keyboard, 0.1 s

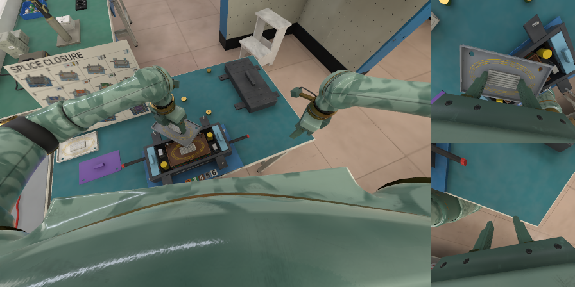R 302 472 261, -1 100 1, 56 0 83, 42. L -153 478 281, 1 100 0, 87 -1 -50, 63. Base. Camera 615, 0 92 40, 100 0 0

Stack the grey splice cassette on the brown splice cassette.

L> d5 s8 q7 x10
